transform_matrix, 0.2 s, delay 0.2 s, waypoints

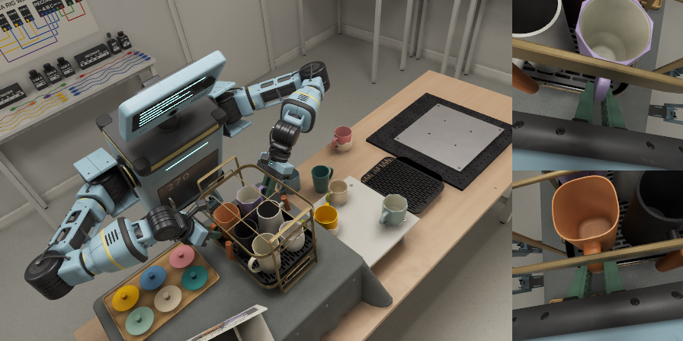R 387 -99 327, -2 58 -82, 100 3 0, 17. L 385 117 321, 1 -58 -81, -100 -1 0, 12. Base. Camera 1085 -347 1237, -61 39 -69, 66 74 -16
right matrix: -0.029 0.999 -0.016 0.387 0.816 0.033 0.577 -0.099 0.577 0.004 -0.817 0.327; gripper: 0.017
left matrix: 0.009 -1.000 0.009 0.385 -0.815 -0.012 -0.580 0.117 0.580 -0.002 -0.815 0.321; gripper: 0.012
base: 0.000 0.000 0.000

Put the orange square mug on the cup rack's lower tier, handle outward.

right matrix: -0.029 0.999 -0.016 0.389 0.816 0.033 0.578 -0.100 0.578 0.003 -0.816 0.324; gripper: 0.035
left matrix: 0.009 -1.000 0.008 0.387 -0.813 -0.012 -0.582 0.119 0.582 -0.002 -0.813 0.317; gripper: 0.031
